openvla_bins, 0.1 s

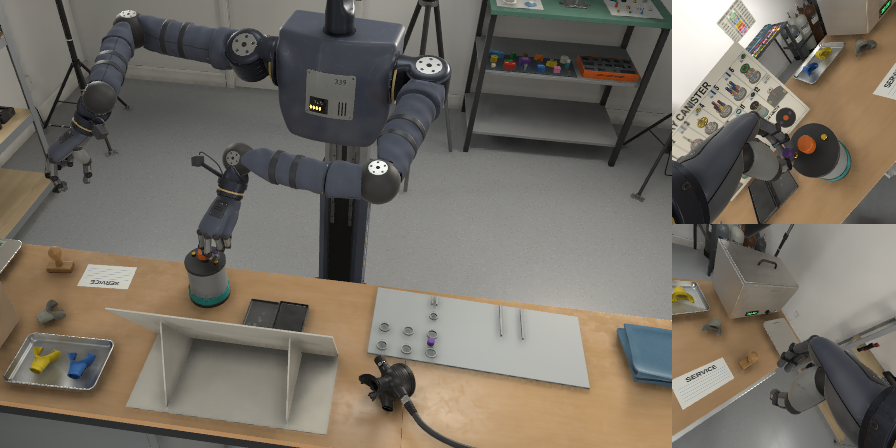R -624 -101 1421, -3 75 66, -91 26 -33, 35, tips 15 22 124, 24 72 126, 7 72 126, -10 40 66, -22 39 59. L -276 61 1366, -3 75 66, 43 -59 69, 8, tips 14 -35 124, 23 -59 125, 6 -58 125, -10 -43 56, -22 -42 51. Base. Camera 1112, 3 -75 -66

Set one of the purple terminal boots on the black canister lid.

128 128 128 128 128 128 93 128 128 128 128 128 128 128 128 128 128 128 128 128 128 128 128 129 129 128 128 128 0 128 128 128 128 128 128 128 128 128 128 128 128 128 128 128 128 128 128
